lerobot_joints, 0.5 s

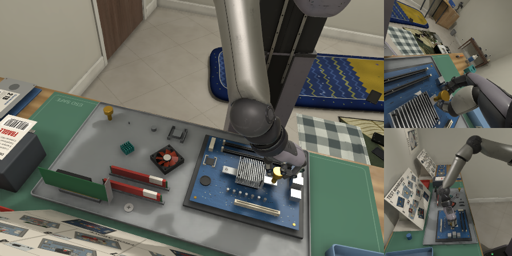R joints 114 28 17 85 13 -42 -119, 485 -138 871, 0 0 -100, -4 100 0, 17, tips 12 24 104, 20 54 105, 5 54 105, -9 34 52. Torso joints 817. Base. Camera 832 -347 1361, -69 4 -73, 0 100 6
{"j1.pos": 113.9, "j2.pos": 27.7, "j3.pos": 16.7, "j4.pos": 85.2, "j5.pos": 12.6, "j6.pos": -41.7, "j7.pos": -118.7, "grip.pos": 21, "thumb_x.pos": 12.0, "thumb_y.pos": 24.4, "thumb_z.pos": 104.0, "index_x.pos": 19.9, "index_y.pos": 54.0, "index_z.pos": 104.9, "middle_x.pos": 4.5, "middle_y.pos": 54.4, "middle_z.pos": 104.8, "ring_x.pos": -8.5, "ring_y.pos": 33.9, "ring_z.pos": 51.9, "t1.pos": 817.4, "forward.pos": 0.0, "left.pos": 0.0, "turn_left.pos": 0.0}

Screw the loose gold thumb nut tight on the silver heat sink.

{"j1.pos": 115.1, "j2.pos": 44.9, "j3.pos": 29.3, "j4.pos": 114.5, "j5.pos": 31.9, "j6.pos": 26.5, "j7.pos": -90.9, "grip.pos": 2, "thumb_x.pos": 15.7, "thumb_y.pos": 48.2, "thumb_z.pos": 95.0, "index_x.pos": 18.4, "index_y.pos": 42.1, "index_z.pos": 101.2, "middle_x.pos": 5.0, "middle_y.pos": 42.9, "middle_z.pos": 100.8, "ring_x.pos": -8.5, "ring_y.pos": 34.9, "ring_z.pos": 48.6, "t1.pos": 816.8, "forward.pos": 0.0, "left.pos": 0.2, "turn_left.pos": 0.0}
